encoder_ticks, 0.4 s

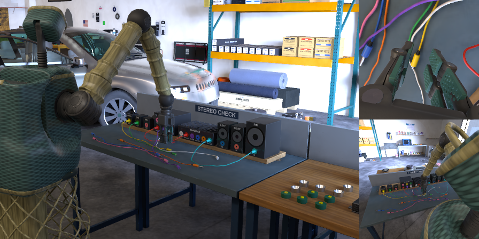R joints 140 4 -1 114 -6 -26 99, 669 -259 63, -1 0 -100, 99 -13 -1, 30. Torso joints 668. Camera -1291 -1556 711, 83 51 -22, 53 -85 1
3642,2093,2033,3350,1984,1749,3176,30,668

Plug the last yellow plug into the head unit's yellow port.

3632,2085,2031,3355,2008,1768,3204,30,669
